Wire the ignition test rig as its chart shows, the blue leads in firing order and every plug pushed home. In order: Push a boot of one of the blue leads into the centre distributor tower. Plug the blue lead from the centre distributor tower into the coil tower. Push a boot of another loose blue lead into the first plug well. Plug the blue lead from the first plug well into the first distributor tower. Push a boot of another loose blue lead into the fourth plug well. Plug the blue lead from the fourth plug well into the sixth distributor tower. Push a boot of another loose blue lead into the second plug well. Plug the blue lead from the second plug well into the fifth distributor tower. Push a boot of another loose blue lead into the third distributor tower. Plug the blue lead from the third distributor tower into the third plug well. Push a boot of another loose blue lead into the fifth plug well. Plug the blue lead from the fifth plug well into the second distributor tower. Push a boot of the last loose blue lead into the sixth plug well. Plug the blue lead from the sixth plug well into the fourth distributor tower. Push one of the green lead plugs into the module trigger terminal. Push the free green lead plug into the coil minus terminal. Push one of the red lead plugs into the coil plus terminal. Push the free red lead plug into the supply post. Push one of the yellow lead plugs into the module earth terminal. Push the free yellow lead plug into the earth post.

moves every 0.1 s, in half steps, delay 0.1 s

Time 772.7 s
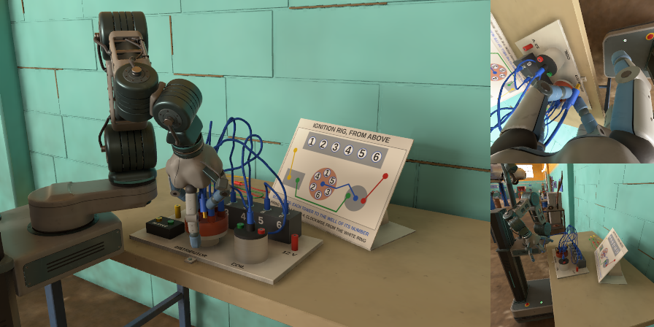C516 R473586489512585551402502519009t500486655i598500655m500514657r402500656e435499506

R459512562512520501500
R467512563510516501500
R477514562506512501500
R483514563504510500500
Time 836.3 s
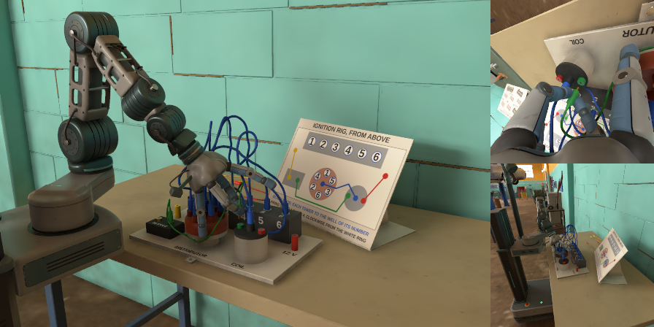C516 R493601518561579499501500600007t500488656i610500650m500514657r402500656e409498541

R496510496504498502500
R495516493508498503500
R500514496508498501500
R506510501
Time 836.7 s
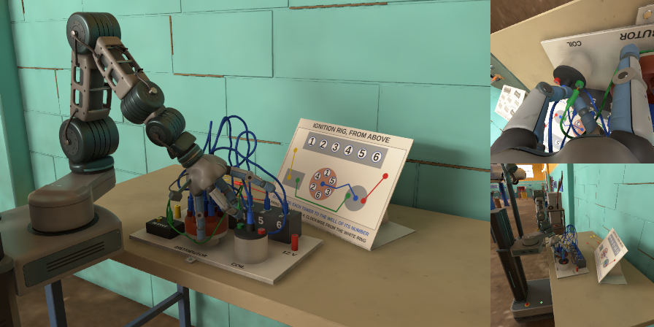C516 R493603517560580503500496600007t500488656i610500650m500514657r402500656e412499538

R510508505
R510508505
R506506503
R502506502
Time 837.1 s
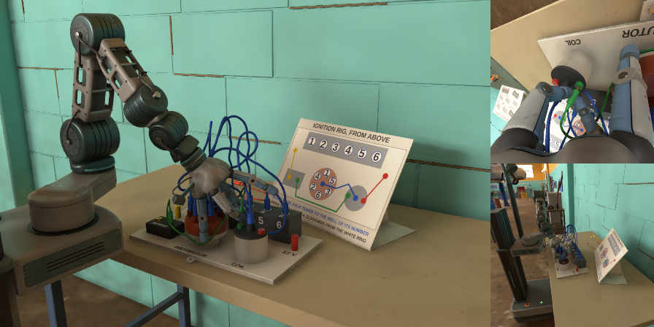C516 R495605518560580504500496600007t500488656i610500650m500514657r402500656e414500537

R498506502500500504500
R496508500499500508500
hold
hold
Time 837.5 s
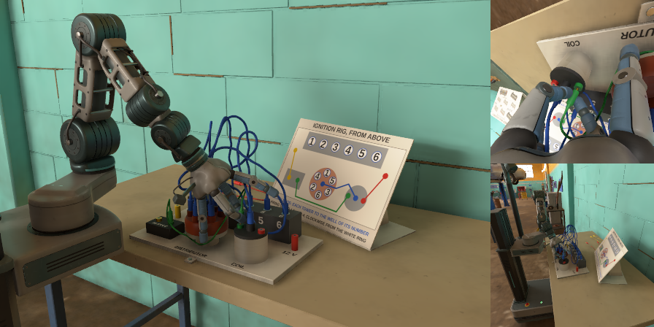C516 R494605518558581503500496600007t500488656i610500650m500514657r402500656e414500538

hold
R498512502502500502500t500515491m500475484r498500499
R498518502t500520487m500468477r499500499
R496522500t500521487m500467476
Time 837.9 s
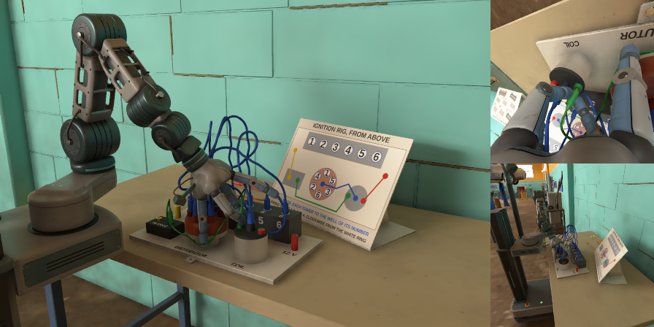C516 R494606518558581504500495600006t500489655i610500650m500514657r401500655e415500537

R496524502r501500500
Rt500520488r501500501
hold
hold
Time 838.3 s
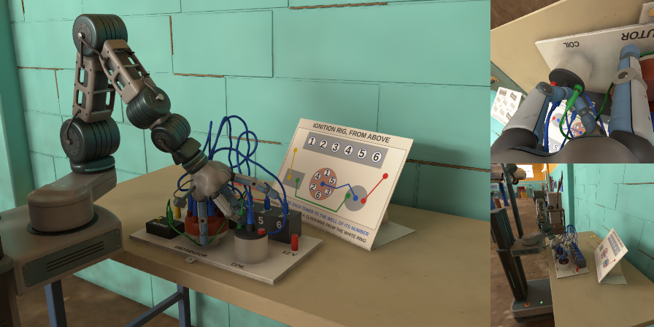C516 R495606518559581504500495600005t500489655i610500650m500513657r402500655e416500536

R494522501504500498500
R494522501505500494500
R494522503494502503500
R500514504483502512500
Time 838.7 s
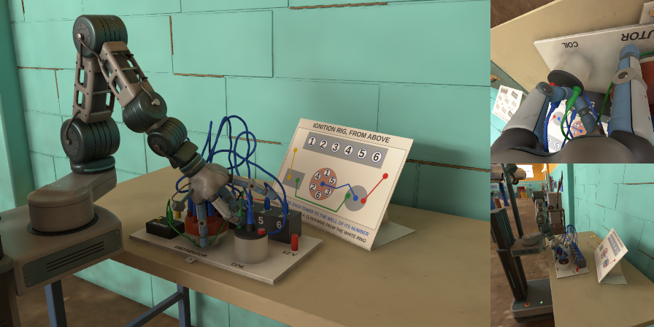C516 R494607518561579504500496600006t500489655i610500650m500513657r402500656e415500536

R502512502493500511500
R500514500508500503500
hold
hold
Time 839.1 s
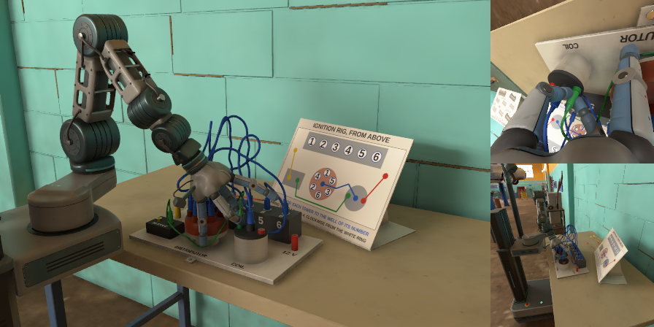C516 R494607518559581503500496600006t500489655i610500650m500513657r402500656e416500537

R500514500502500502500
hold
hold
R500506502
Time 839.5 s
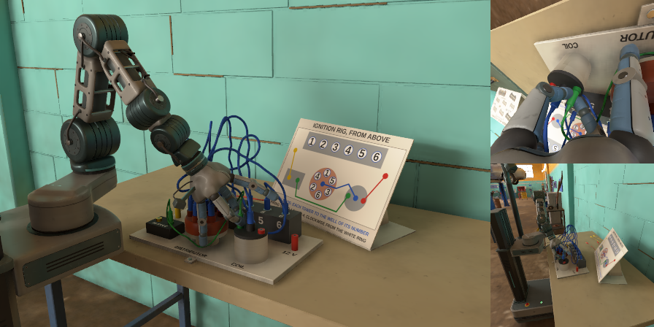C516 R494607518559581504499495600006t500489655i610500650m500513657r402500656e416500536

R500500502m500468477
R500500500t500513492i503500498m500476484r493500496
R500500500500500502500t500500498i506500496m500494495r485500491
Rt500491501i512500490m500507500r475500483
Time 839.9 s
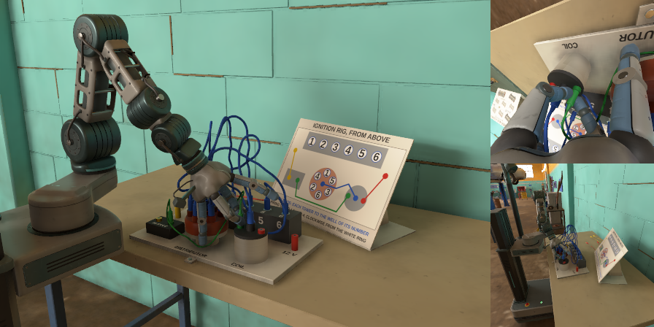C516 R494607518558582504500495600007t500488656i612500648m500514657r397500653e416500537

Rt500489502m500509501
Rt500490503i509500492m500510502
Rt500496501m500505501
Rr498500498
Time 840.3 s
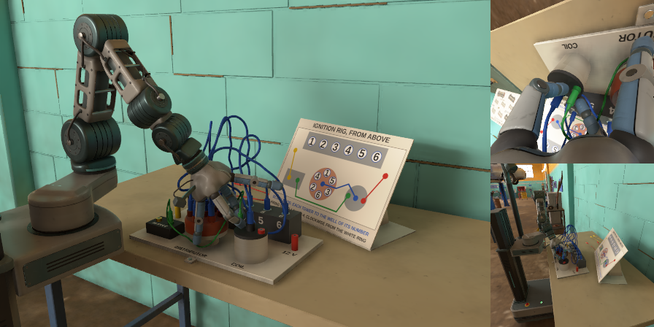C516 R494607518557582504500495600027t500477658i623500639m500523657r377500639e416500537

R498500500m500499500
R494490499
R490478501
R484468500
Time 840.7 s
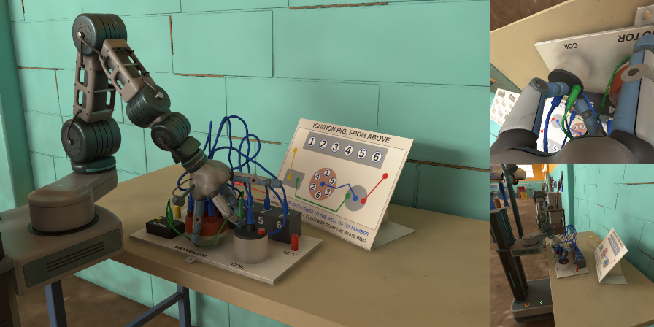C516 R493605518557582504500495600026t500478657i624500638m500522657r376500638e413499538

R483462494
R486464478
R492472461
R495480447
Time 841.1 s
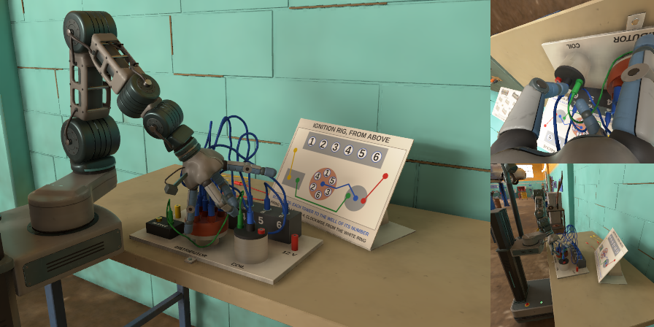C516 R490598515557582504500496600025t500478657i624500638m500522657r376500638e408498541

R498484441
R498486439
R498486439e526500479
R498484445e528500481
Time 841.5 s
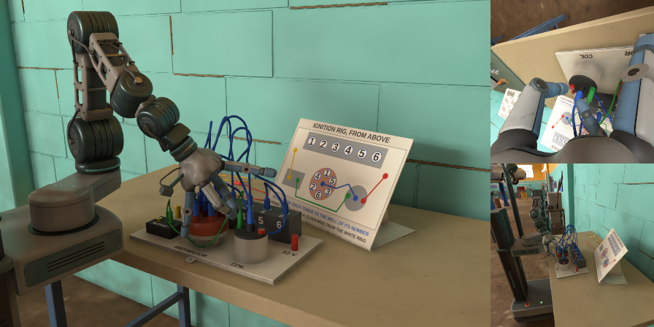C516 R490595502558581502501497600025t500478657i624500638m500522657r376500638e411498537

R498488462e524500484
R500496482e515502490
R501500494
hold
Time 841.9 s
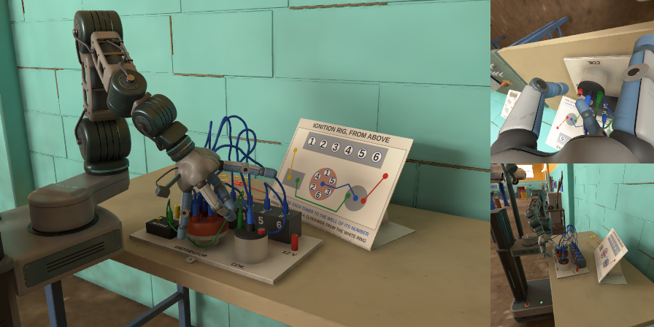C516 R489594496557582504500496600025t500478657i624500638m500522657r376500638e415498535

hold
hold
R489494491501504508500
R478486478500510518500
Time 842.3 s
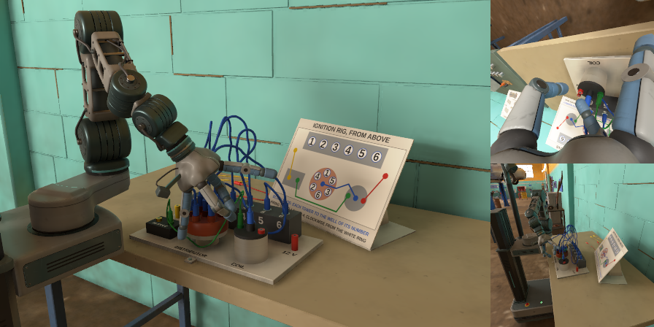C516 R488593496556583503501495600025t500478657i624500638m500522657r376500638e415498536

R460478460501518530500e508494521
R443470452502524540500
R423468464503532545500
R407468490504538543500
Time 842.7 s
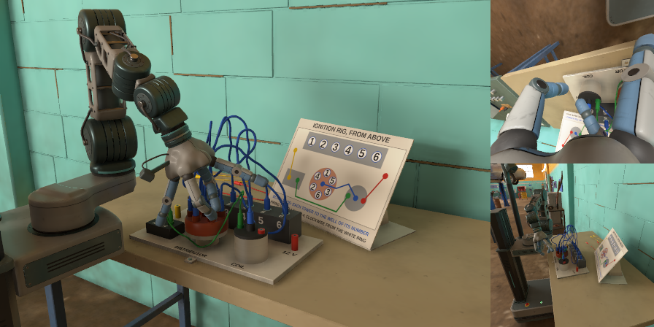C516 R476588487532595497519497598025t500478657i624500638m500522657r376500638e415497540

R397472521506542537500
R400478548509542529500
R410482571508540521500
R424484589508540517500
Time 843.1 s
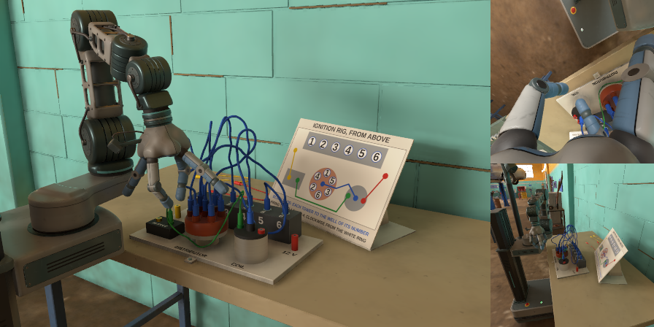C516 R455583496511599496548498588025t500478657i624500638m500522657r376500638e404498552

R441486602506538515500
R454488610507534513500e404510530
R456492614507528509500
R456496616505522507500
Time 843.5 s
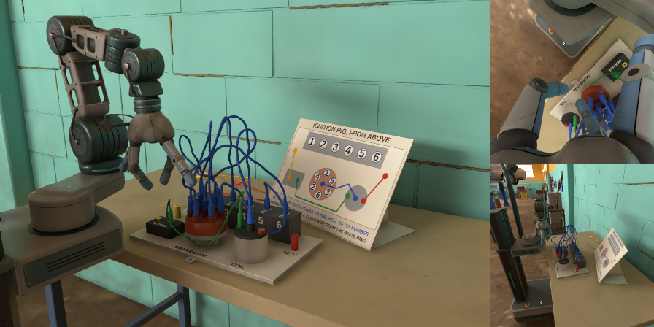C516 R444580518503600498569499573025t500478657i624500638m500522657r376500638e385500561

R453502618503514506500e394512479
R449506617504508504500e399498451
R445512617504500502500e414492435
R443516617502494500500e437492427
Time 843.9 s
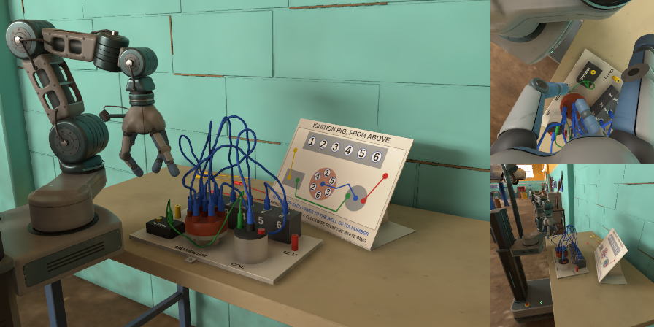C516 R433581543500600499574500568025t500478657i624500638m500522657r376500638e363501551

R447518619502492500500e463488430
R451520620502490500500
R459522622502488500500
R471526626504484500500
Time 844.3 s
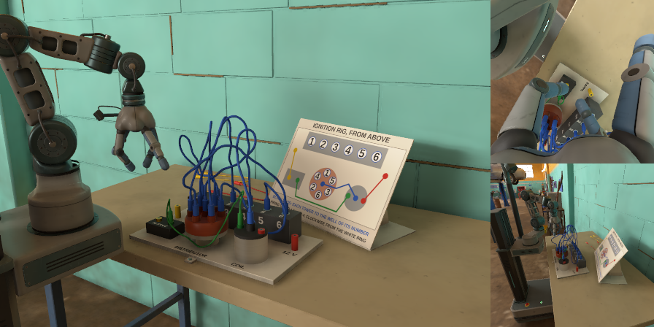C516 R423585568500600498569501572025t500478657i624500638m500522657r376500638e362498539

R482528629504482500500
R495530628504480500500
R505532629504478500500
R513532626504478500500
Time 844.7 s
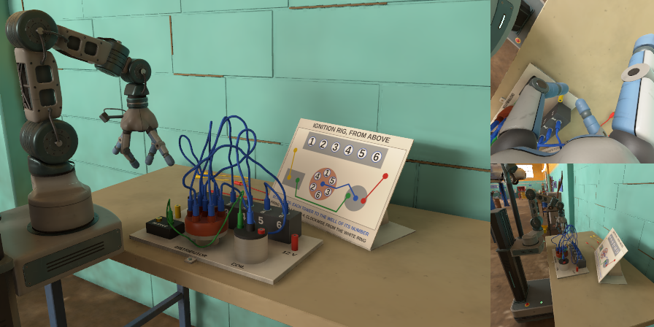C516 R422591595500600499559501581025t500478657i624500638m500522657r376500638e376497548

R530534620504480500500
R549534612504480500500
R570534598504480500500
R586534583502482500500
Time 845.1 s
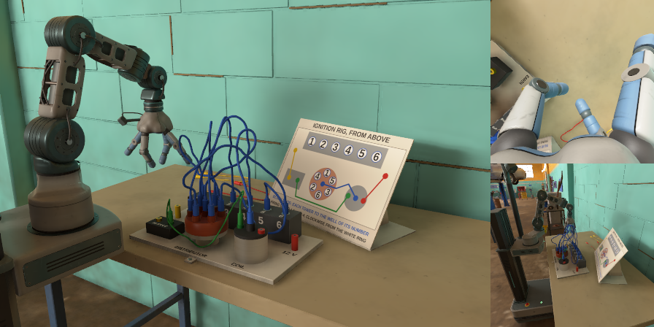C516 R431598618500600499547501588025t500478657i624500638m500522657r376500638e393501567

R597532569502484498500e579542569
R602530559504486498500e580546559
R603530553504488500500e583548551
R604532547502490500500
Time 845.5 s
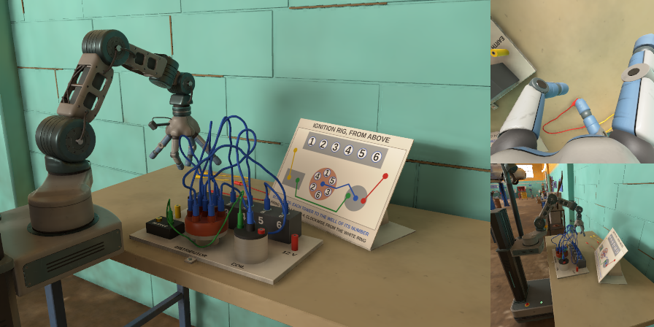C516 R452604631499600499537501593025t500478657i624500638m500522657r376500638e411511580

R597538538502492498500
R583538529502492498500
R562532519
R543524511502496498500
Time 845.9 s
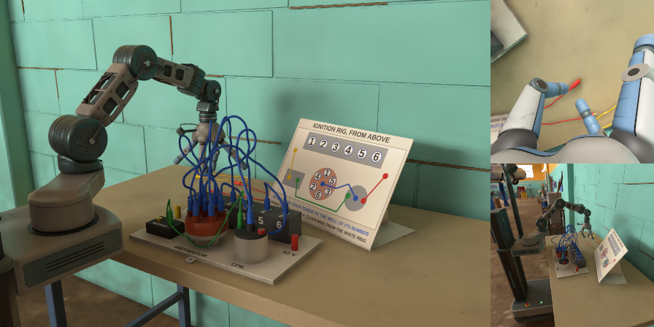C516 R470611637499600499533501594025t500478657i624500638m500522657r376500638e425521587

R522512504
hold
hold
hold
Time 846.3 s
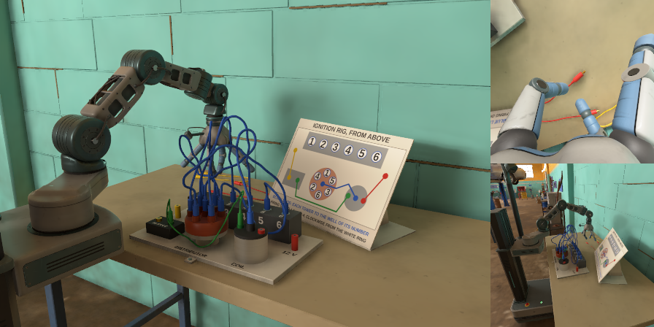C516 R472613638500600500532500595025t500478657i624500638m500522657r376500638e427522588

hold
R496512504
R491526505
R485546508
R481556508
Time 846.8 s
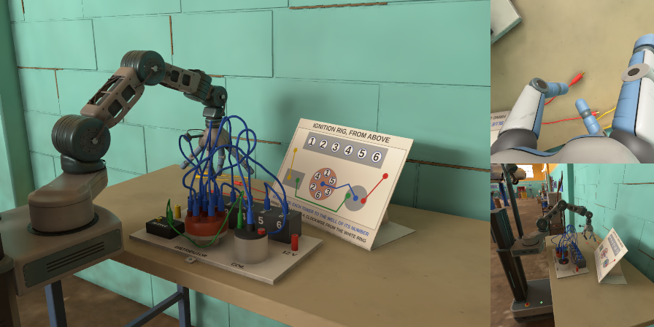C516 R471617639500600500532500595025t500478657i624500638m500522657r376500638e427524590

R483556506
R490546503502500500500
R496534502
R500522500
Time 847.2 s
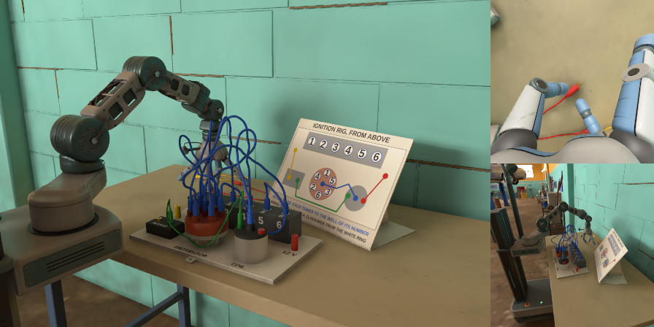C516 R468628640500600500532500595025t500478657i624500638m500522657r376500638e428528592

R500512500
hold
hold
hold
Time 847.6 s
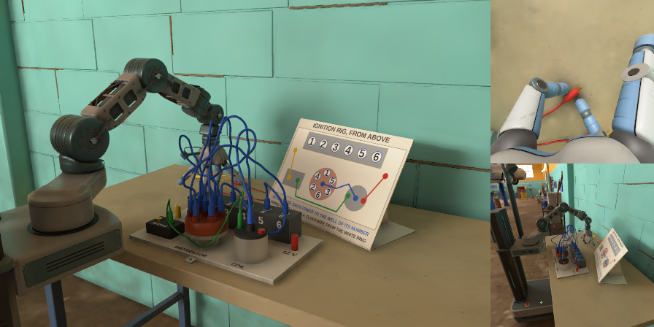C516 R468630640500600501532499595025t500478657i624500638m500522657r376500638e428528592

hold
Rt500504500m500496500
hold
Rt500504500m500495500
Rt500504500m500496500
Rt500504500m500496500
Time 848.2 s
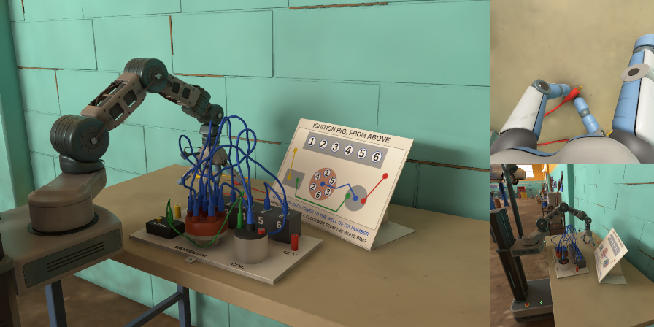C516 R468630640500600501532499595017t500482657i624500638m500518657r376500638e428528592

Rt500504500m500496500
Rt500504500m500496500
Rt500504500m500496500
Rt500501499m500497498r501500501
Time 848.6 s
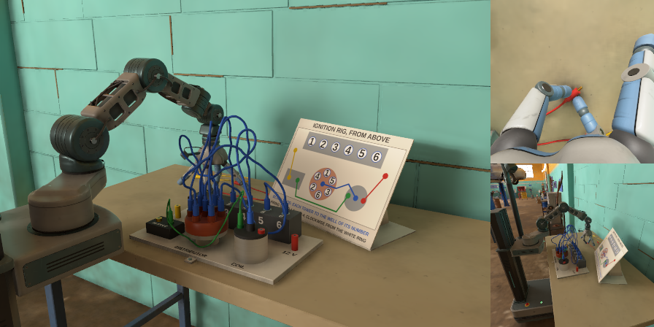C516 R468629640500600501532499595009t500486658i624500638m500514658r376500638e428528592

Rt500504498i497500503m500493496r505500504
Rt500503497i493500506r507500506
Rt500505498i493500506m500492497
Ri493500506r507500505
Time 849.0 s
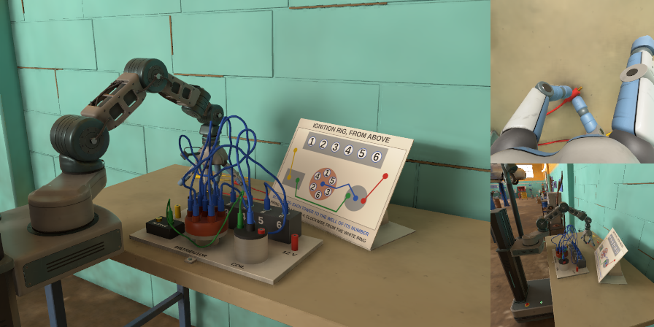C516 R468630640500600501532499595008t500486657i620500642m500513657r381500642e428528592

Ri493500505m500493497r507500505
Ri493500505r507500505
R500498500r507500505
R500492500i494500504r507500504
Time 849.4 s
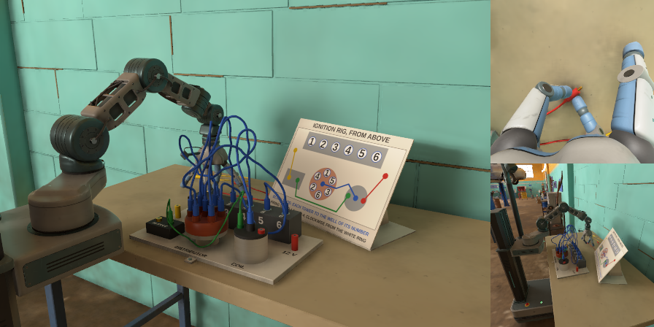C516 R468630640500600501532499595008t500486657i612500648m500513657r388500648e428528592

R498480500i495500503r507500504
R494468497r506500504
R486454497i497500502
R477438494i496500502
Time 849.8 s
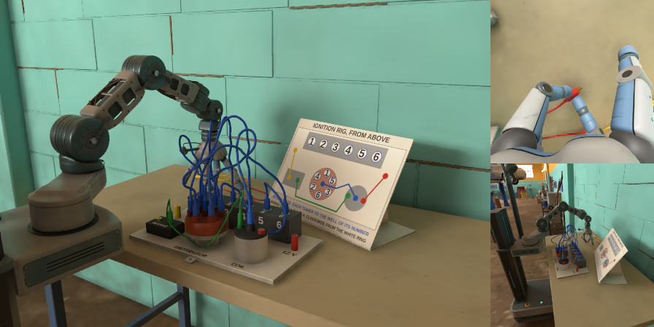C516 R467623640500600501532499595008t500486657i606500651m500513657r396500653e426524590

R459436486
R437448469
R420464459e429456464
R412476453
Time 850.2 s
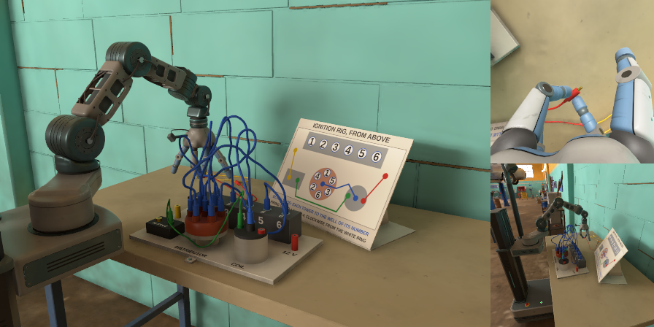C516 R455612634500600501532499595008t500486657i603500653m500513657r397500654e414514584

R411482450
R413482449
R417484443498502502500
R420488439498504502500
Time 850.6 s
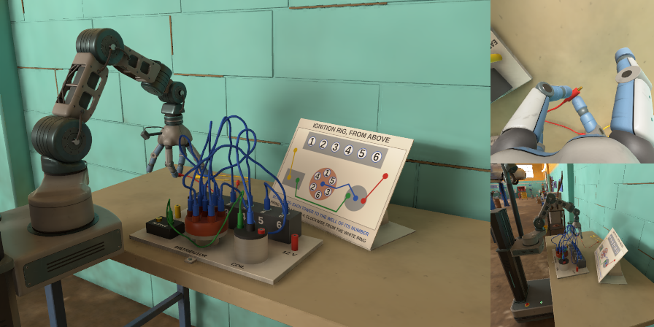C516 R436608623500600501532499595008t500486657i603500653m500513657r397500654e399505573

R426490436498504500500
R433492431498504500500
R439494427498506502500
R446498424498508502500
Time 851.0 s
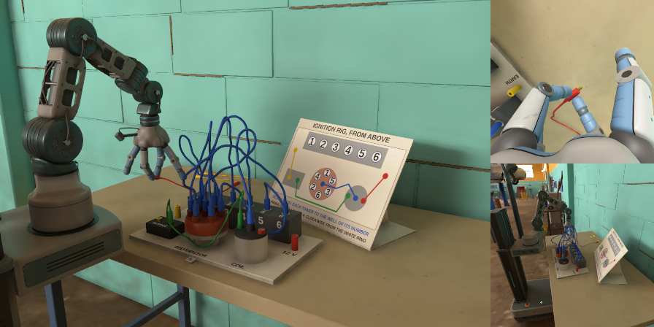C516 R421607609500600501536499593008t500486657i603500653m500513657r397500654e386500561

R452500423498508502500
R454500423498508500500
R454500423498510500500
R454500421498510502500e437496445
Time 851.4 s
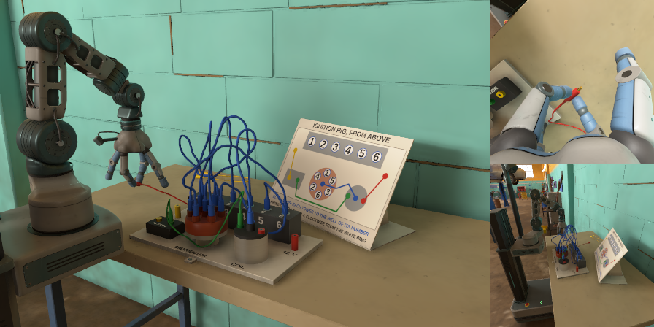C516 R412607594500600501541499591008t500486657i603500653m500513657r397500654e378497551

R470502422498514502500e442500456
R492504423498524500500
R528504441498532500500
R561504472498534500500
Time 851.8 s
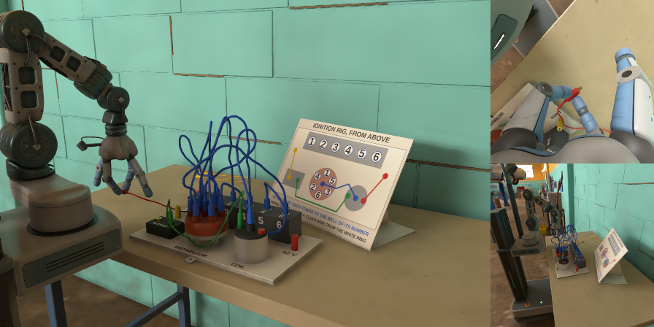C516 R409607577500600501556499583008t500486657i603500653m500513657r397500654e366497541

R581506496498534500500
R584506505500530500500
R582508507500524502500e563512531
R574512508502518502500
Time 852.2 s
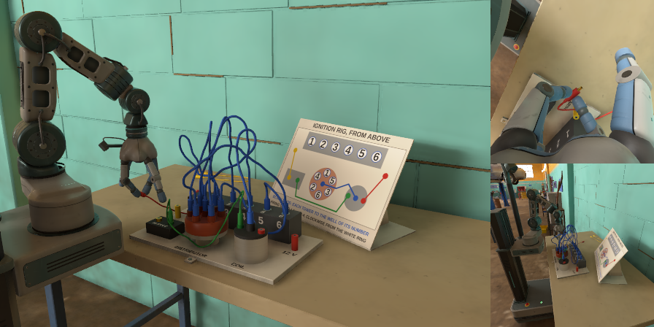C516 R426609577499600501573500569008t500486657i603500653m500513657r397500654e378498548

R564516507504510502500
R561516510504504502500
R559516510504500502500
R555516508506500503500
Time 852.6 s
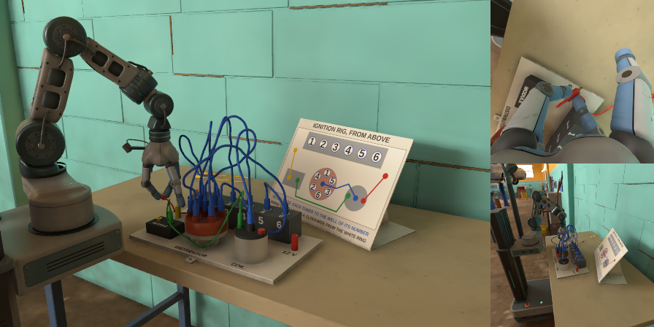C516 R439612579496600503576501565008t500486657i603500653m500513657r397500654e391501553

R546520507506500503500
R530522503504500500500
R512518501
R504508500
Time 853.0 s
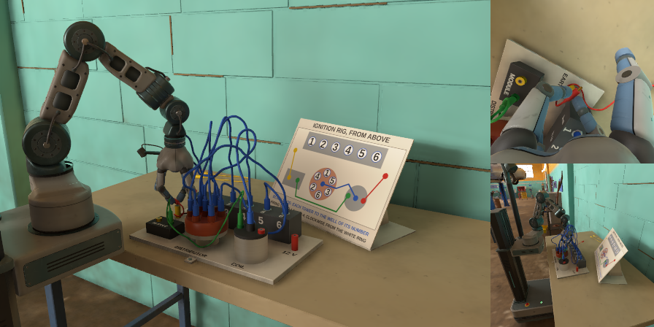C516 R446616580495600505576500565008t500486657i603500653m500513657r397500654e400504555

hold
hold
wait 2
R500504500t500503498m500494497r499500499
R502508500t500503499i503500498m500496498r497500498
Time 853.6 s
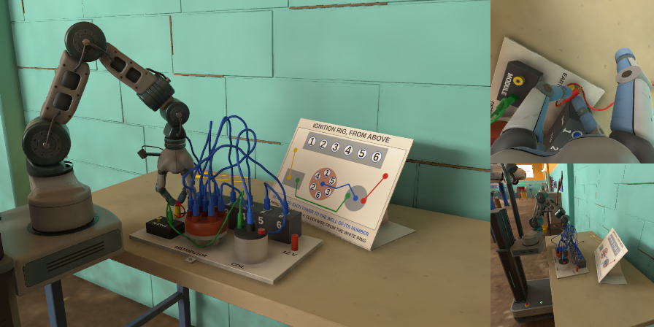C516 R446617580496600506576500565008t500486657i603500653m500513657r397500654e400504555

R502510500t500502499i506500497m500497498r494500496
R502508498i508500495m500497499r492500495
R500508500489500491500t500502499i508500495m500498499r492500495
R500506502480500484500i507500495m500499500r493500495
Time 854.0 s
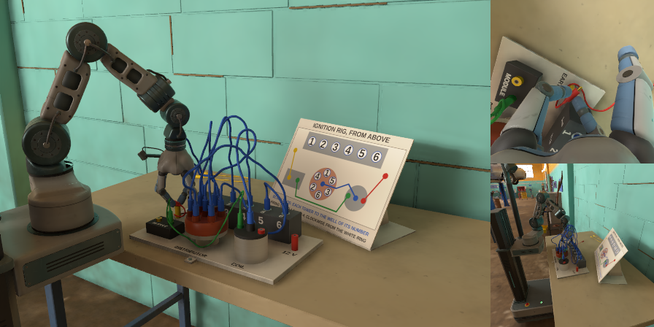C516 R447618579496600505576500565009t500486657i609500650m500513657r391500650e400504556

R498502504492500495500i506500496m500498499r494500496
R500500498513500511500i505500496r495500496
R505500494515500512500t500501500i504500497r496500497
R502500498508500505500i503500498r497500497
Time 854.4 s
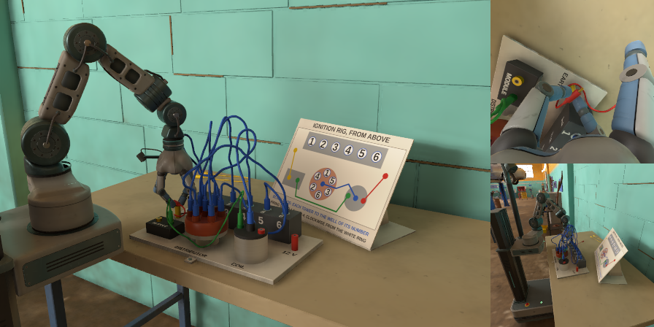C516 R447618579497600504576500565009t500486657i616500645m500514658r384500645e401504556

Ri502500498r497500498
Ri502500499
hold
hold
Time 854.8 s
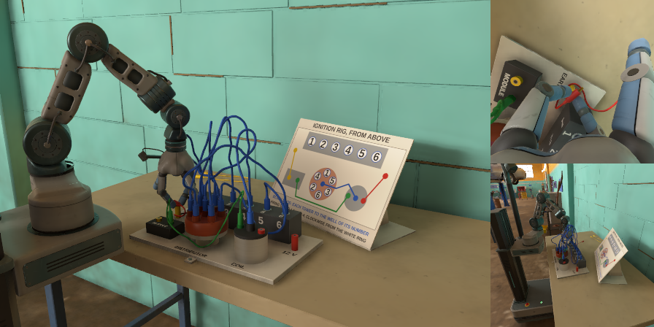C516 R447618580496600506576500565010t500485658i619500643m500514657r381500642e401504556

Ri501500499
Ri502500498
Rt500503498m500496498r499500499
Rt500506497i500500499m500491496r501500501
Rt500509495i496500503m500487493r505500504
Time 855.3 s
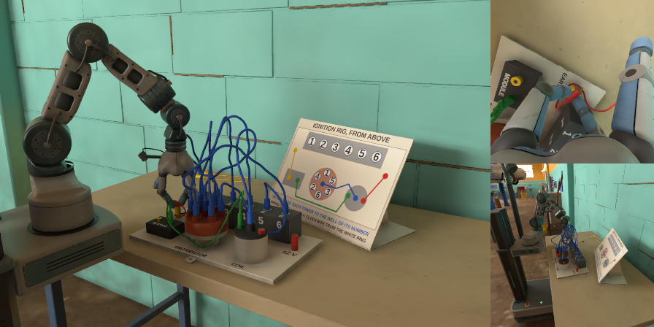C516 R447618580496600506576500565009t500486657i621500641m500514657r380500642e401504556

R496498504i493500505m500485493r507500505
R493496507i493500505r507500505
R491498511i493500505m500486493r507500505
R489500513i493500505r507500505
